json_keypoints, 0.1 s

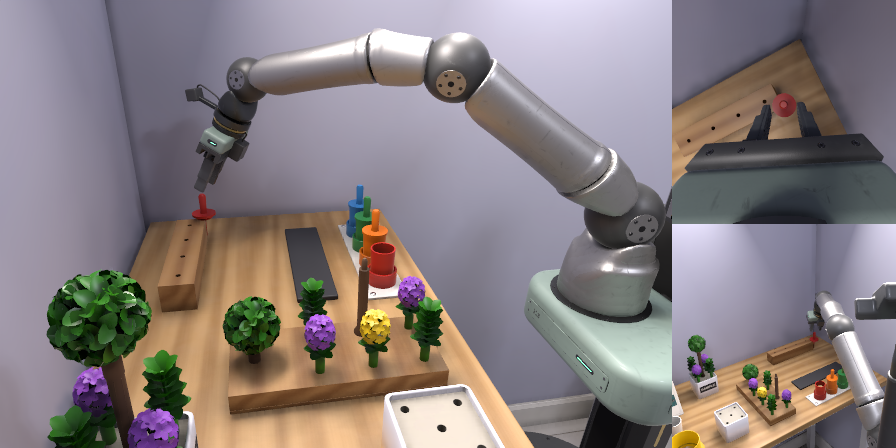R 737 -297 130, 43 -16 -89, -38 -92 -2, 37. Base. Camera 648 626 462, -17 -89 -43, -98 18 1
{"arm": {"points": [685.8, -277.6, 236.8, 747.9, -270.4, 130.5, 726.0, -322.8, 129.3]}, "base": [0.0, 0.0, 0.000]}

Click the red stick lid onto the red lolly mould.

{"arm": {"points": [688.7, -278.1, 222.2, 750.8, -270.9, 115.9, 729.0, -323.3, 114.8]}}
